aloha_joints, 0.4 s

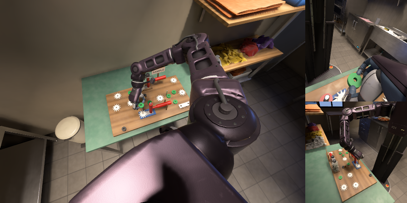R joints 75 52 -108 95 123 -63 -73, 351 -165 158, -33 -9 -94, -25 97 0, 16, tips 14 19 91, 15 57 92, 5 37 56, -9 35 50, -18 34 45. Torso joints 808. Base. Head -39 62. Camera 101 -44 710, 37 -30 -88, -64 -77 0
[1.301, 0.900, -1.888, 1.650, 2.155, -1.099, -1.273, 0.19, 0.014, 0.019, 0.091, 0.015, 0.057, 0.092, 0.005, 0.037, 0.056, -0.009, 0.035, 0.050, -0.018, 0.034, 0.045, 0.808, 0.000, 0.000, 0.000, -0.688, 1.075]

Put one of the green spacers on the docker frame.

[1.282, 0.892, -1.887, 1.630, 2.152, -1.093, -1.288, 0.15, 0.014, 0.020, 0.090, 0.015, 0.053, 0.090, 0.005, 0.037, 0.056, -0.009, 0.035, 0.050, -0.017, 0.034, 0.045, 0.808, 0.000, 0.000, 0.000, -0.688, 1.075]
